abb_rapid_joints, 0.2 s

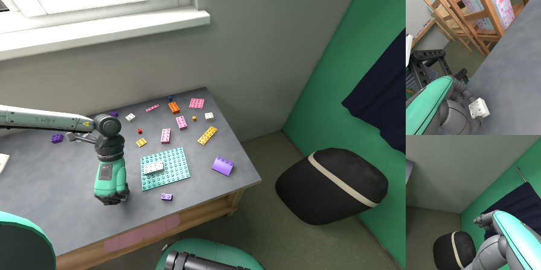R joints 64 110 -19 130 103 -75 32, 396 -339 377, 0 0 -100, 100 0 0, 96, tips 15 -12 123, 21 106 124, 4 106 125, -13 107 122, -28 104 102. L joints -39 113 17 122 -66 77 41, 268 317 33, -1 0 -100, 99 13 -1, 14, tips 15 -27 124, 15 -68 125, 7 -44 64, -10 -41 58, -21 -41 52. Torso joints 172. Base. Head 12 40. Camera 175 18 507, 59 16 -79, 20 -98 -5
T_ROB_R: MoveAbsJ [64.4,110.2,-19.0,129.6,103.4,-75.4,32.0], vmax, fine, tool0;
T_ROB_R: g_MoveTo 96.0;
T_ROB_R: Set_thumb [14.9,-12.0,123.1];
T_ROB_R: Set_index [21.1,105.6,124.2];
T_ROB_R: Set_middle [4.0,106.3,125.3];
T_ROB_R: Set_ring [-12.5,106.7,121.6];
T_ROB_R: Set_little [-28.2,104.4,102.2];
T_ROB_L: MoveAbsJ [-39.1,113.2,16.7,121.9,-66.1,76.6,41.4], vmax, fine, tool0;
T_ROB_L: g_MoveTo 14.3;
T_ROB_L: Set_thumb [14.8,-26.9,124.0];
T_ROB_L: Set_index [15.2,-68.2,125.1];
T_ROB_L: Set_middle [6.7,-44.2,64.2];
T_ROB_L: Set_ring [-9.9,-40.9,57.6];
T_ROB_L: Set_little [-21.3,-40.6,51.9];
Set_torso [172.2];
Set_base [0.0,0.0,0.0];
Set_head [12.0,39.9];

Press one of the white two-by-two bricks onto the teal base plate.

T_ROB_R: MoveAbsJ [64.3,110.1,-19.0,129.5,103.3,-75.4,32.0], vmax, fine, tool0;
T_ROB_L: MoveAbsJ [-40.5,117.9,22.3,120.8,-59.3,75.5,45.8], vmax, fine, tool0;
T_ROB_L: g_MoveTo 0.0;
T_ROB_L: Set_thumb [15.8,-41.2,120.9];
T_ROB_L: Set_index [17.1,-54.0,121.6];
T_ROB_L: Set_middle [6.7,-44.2,63.2];
T_ROB_L: Set_ring [-10.0,-40.9,57.5];
T_ROB_L: Set_little [-21.1,-41.0,51.3];
Set_base [0.0,-0.1,0.0];
